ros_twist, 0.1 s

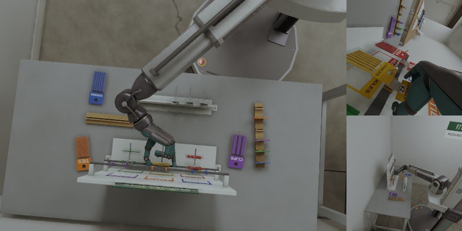R 741 -172 953, 91 30 -29, -31 95 0, 41, tips 15 6 122, 15 88 122, 6 36 86, -8 31 78, -18 32 70. Base. Camera 689 -154 2066, -9 -3 -99, -35 94 0

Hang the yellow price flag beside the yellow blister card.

twist: {linear: {x: -0.001, y: 0.000, z: 0.004}, angular: {x: 0.01, y: 0.18, z: -0.03}}
gripper: {position: 0.041}
thumb: {thumb_x: 0.000, thumb_y: 0.000, thumb_z: 0.000}
index: {index_x: 0.000, index_y: 0.000, index_z: 0.000}
middle: {middle_x: 0.000, middle_y: 0.000, middle_z: 0.000}
ring: {ring_x: 0.000, ring_y: 0.000, ring_z: 0.000}
little: {little_x: 0.000, little_y: 0.000, little_z: 0.000}
cmd_vel: {linear: {x: 0.000, y: 0.000}, angular: {z: 0.00}}
